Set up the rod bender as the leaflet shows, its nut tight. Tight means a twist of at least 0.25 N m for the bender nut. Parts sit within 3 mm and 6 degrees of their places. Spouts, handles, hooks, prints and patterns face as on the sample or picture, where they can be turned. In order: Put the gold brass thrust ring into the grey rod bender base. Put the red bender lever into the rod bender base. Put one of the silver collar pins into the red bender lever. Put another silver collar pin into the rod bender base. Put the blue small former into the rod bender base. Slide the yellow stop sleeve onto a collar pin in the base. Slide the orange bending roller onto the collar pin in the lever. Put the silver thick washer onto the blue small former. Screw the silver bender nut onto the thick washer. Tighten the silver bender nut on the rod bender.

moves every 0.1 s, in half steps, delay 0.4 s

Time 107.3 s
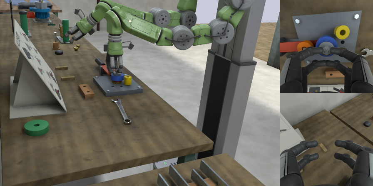C523 R415591629428567519525500597039t519473630i518528630m482527630r482472630e529560652 L475615578500600501511501401013t519514630i518486630m482494630r482505630e550570580

L513500507500606500500
L515500503501606502500
L517500502501606502500
L518500499500604500500e509504500
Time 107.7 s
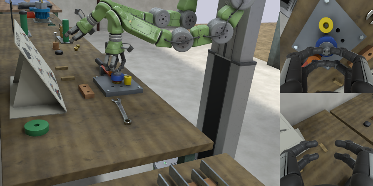C523 R415591629428567519525500597039t519473630i518528630m482527630r482472630e528560652 L476615581500600500437500423013t519514630i518486630m482494630r482505630e551573581

Re497506499 L516500496500604500500e509496500
L517500493500606500500e510502497
L516500491500604500500
L513500490500588500500
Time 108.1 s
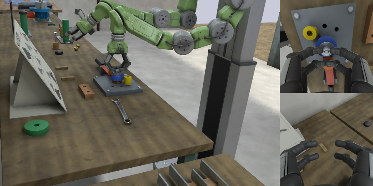C523 R415591629428567519525500597039t519473630i518528630m482527630r482472630e528560652 L479615582500600500400500491013t519514630i518486630m482494630r482505630e553576581

L509500491500568500500
L506500494500538500500
hold
hold
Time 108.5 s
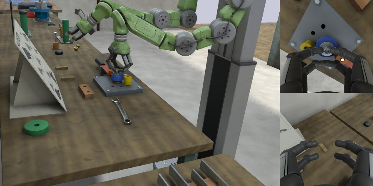C523 R415590629428567519525500597039t519473630i518528630m482527630r482472630e528561652 L482615581500600500423500564013t519514631i518486630m482494630r482505630e555578581

Lt500494497i500512494m500509495r500490495
L504498500502496499500t500498499i500504498m500503498r500497498
L504498500502494499500t500501500i500499500m500499500r500501500
L503498501500490500500t500501500
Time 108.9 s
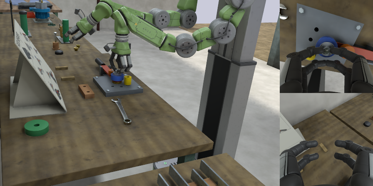C523 R415591629428567519525500597039t519473630i518528630m482527630r482472630e528561652 L482615580500600500440500580013t519515631i518486630m482494630r482505630e555578581

L502498503500474500500t500501500i500498500m500498500r500502500
L498498505500454500500t500502500i500498500m500498500r500502500
L494498506500432500500t500505500i500494500m500493500r500507500
L491498505500412500500t500507500i500494500m500489500r500512500
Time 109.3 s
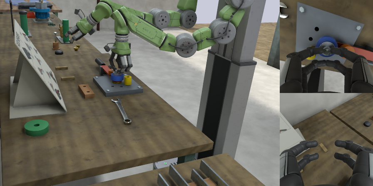C523 R415591629428567519525500597039t519473630i518528630m482527630r482472630e528561652 L483615581500600500438500578015t519516631i518485630m482493630r482506630e555578581

L489498504500400500500t500504499
L486498503500394500500t500500499i500499500
L486498499500390500500t500497500i500501500
L486498496498388501500t500497500e487486498
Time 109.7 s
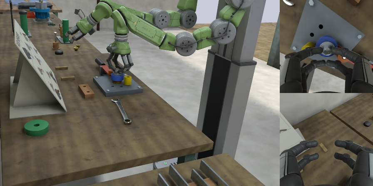C523 R415591629428567519525500597039t519473630i518528630m482527630r482472630e528561652 L481615582501600500412500547022t519520631i518482631m482489630r482510630e555575581

L489498492498390501500
L490498490500390500500
L492498486501390502500
L496498484501390502500
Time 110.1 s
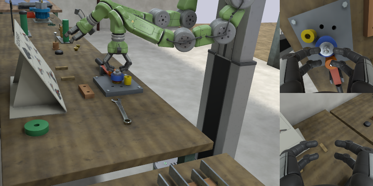C523 R415591629428567519525500597039t519473630i518528630m482527630r482472630e528561652 L478615582501600500405501468026t519521631i518479631m482481630r482519630e552571581

L498498485500390500500
L502498483500390500500
L506500483500390500500
L509500483500390500500e503492494
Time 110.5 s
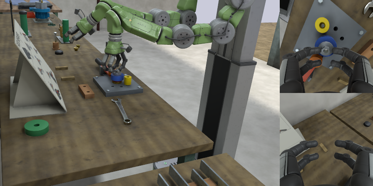C523 R415591629428567519525500597039t519473630i518528630m482527630r482472630e528561652 L475615579500600500460500408024t519520630i518480631m482481630r482519630e551567580

Re496502497 L511498487500388500500e506492494
L515498489500390500500
L516498491500390500500
L519500494500388500500
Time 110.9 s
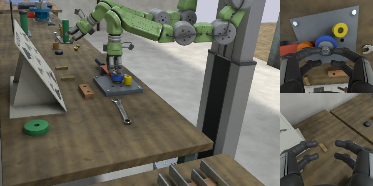C523 R415591629428567519525500597039t519473630i518528630m482527630r482472630e528561652 L475615576500600500542500409024t519520630i518480631m482481630r482519630e552563579

L519498496500390500500
L519498501500390500500
L518498504500390500500e513490502
L518498508500390500500
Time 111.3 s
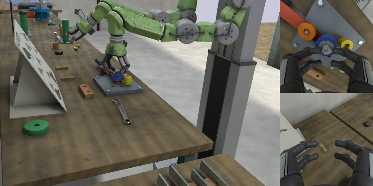C523 R415591629428567519525500597039t519473630i518528630m482527630r482472630e528562652 L478615574500600500596500471024t519520630i518480631m482481630r482519630e555561578

L516498512500390500500
L514500513502390499500e506496503
L511498515502388499500e503500505
L507498517500388500500e501504506
